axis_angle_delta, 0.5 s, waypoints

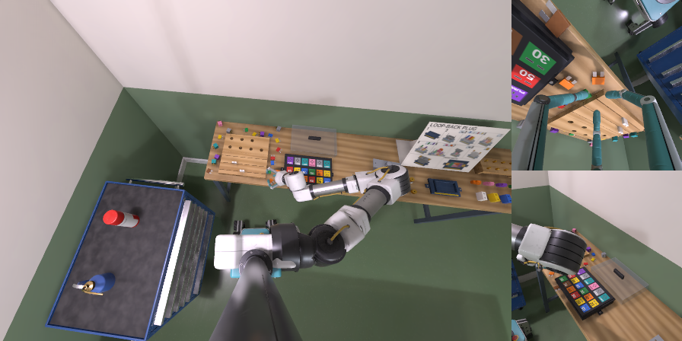R 410 -99 52, 37 34 -87, -26 93 25, 40, tips 0 -26 199, 23 13 199, -23 13 199. Base. Camera 31 -10 1137, 36 0 -93, -1 -100 0

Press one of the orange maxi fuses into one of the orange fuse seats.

position: -0.2 0.1 -3.1; rotation: 0.69 -0.73 0.03 9.3; gripper: 4.0; thumb: 0.0 0.0 0.0; index: 0.0 0.0 0.0; middle: 0.0 0.0 0.0
base: 0.0 0.0 0.0
